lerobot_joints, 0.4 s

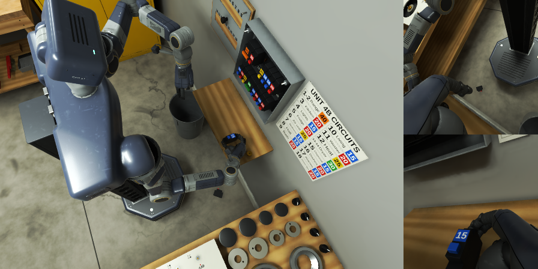R joints 61 8 -47 78 68 -61 -15, 493 -142 916, 3 82 -57, 100 -3 0, 68, tips 17 5 124, 24 88 125, 6 87 125, -10 43 56, -22 42 51. L joints 43 95 -83 112 106 -85 -49, 354 125 1144, 21 33 -92, 43 81 39, 96, tips 15 13 123, 24 -101 126, 6 -106 125, -10 -40 66, -22 -39 60. Torso joints 716. Base. Camera 141 -443 1989, 20 34 -92, 90 -44 3
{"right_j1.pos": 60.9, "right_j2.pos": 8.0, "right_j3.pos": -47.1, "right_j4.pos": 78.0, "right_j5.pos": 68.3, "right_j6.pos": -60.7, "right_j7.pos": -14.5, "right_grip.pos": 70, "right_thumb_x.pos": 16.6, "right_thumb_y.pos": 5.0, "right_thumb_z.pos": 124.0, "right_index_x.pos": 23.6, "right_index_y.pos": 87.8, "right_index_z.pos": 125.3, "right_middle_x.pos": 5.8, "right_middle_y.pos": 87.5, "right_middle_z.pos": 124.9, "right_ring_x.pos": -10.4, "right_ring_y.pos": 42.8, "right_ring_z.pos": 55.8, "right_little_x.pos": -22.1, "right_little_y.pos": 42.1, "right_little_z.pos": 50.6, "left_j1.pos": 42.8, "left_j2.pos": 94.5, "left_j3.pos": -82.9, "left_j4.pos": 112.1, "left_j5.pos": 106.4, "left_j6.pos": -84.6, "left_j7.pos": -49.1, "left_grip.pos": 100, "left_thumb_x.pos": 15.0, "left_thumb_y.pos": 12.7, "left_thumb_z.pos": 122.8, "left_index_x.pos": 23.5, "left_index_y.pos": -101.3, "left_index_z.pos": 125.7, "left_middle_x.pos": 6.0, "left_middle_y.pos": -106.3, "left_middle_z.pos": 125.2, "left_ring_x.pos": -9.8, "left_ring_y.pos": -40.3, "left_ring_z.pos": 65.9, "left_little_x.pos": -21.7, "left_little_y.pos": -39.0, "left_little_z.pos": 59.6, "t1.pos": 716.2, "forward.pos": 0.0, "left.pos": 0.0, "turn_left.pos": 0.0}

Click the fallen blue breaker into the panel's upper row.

{"right_j1.pos": 60.7, "right_j2.pos": 8.2, "right_j3.pos": -47.0, "right_j4.pos": 77.4, "right_j5.pos": 68.6, "right_j6.pos": -60.6, "right_j7.pos": -15.2, "right_grip.pos": 55, "right_thumb_x.pos": 23.8, "right_thumb_y.pos": 72.1, "right_thumb_z.pos": 97.0, "right_index_x.pos": 20.4, "right_index_y.pos": 52.0, "right_index_z.pos": 118.3, "right_middle_x.pos": 5.7, "right_middle_y.pos": 53.4, "right_middle_z.pos": 114.0, "right_ring_x.pos": -10.6, "right_ring_y.pos": 43.1, "right_ring_z.pos": 55.7, "right_little_x.pos": -21.7, "right_little_y.pos": 42.1, "right_little_z.pos": 50.5, "left_j1.pos": 42.8, "left_j2.pos": 94.5, "left_j3.pos": -82.9, "left_j4.pos": 112.1, "left_j5.pos": 106.4, "left_j6.pos": -84.6, "left_j7.pos": -49.0, "left_grip.pos": 100, "left_thumb_x.pos": 14.9, "left_thumb_y.pos": 12.8, "left_thumb_z.pos": 123.1, "left_index_x.pos": 23.8, "left_index_y.pos": -105.5, "left_index_z.pos": 123.9, "left_middle_x.pos": 6.0, "left_middle_y.pos": -106.4, "left_middle_z.pos": 125.2, "left_ring_x.pos": -9.9, "left_ring_y.pos": -40.5, "left_ring_z.pos": 66.1, "left_little_x.pos": -21.5, "left_little_y.pos": -39.0, "left_little_z.pos": 59.7, "t1.pos": 716.2, "forward.pos": -0.1, "left.pos": 0.0, "turn_left.pos": 0.0}
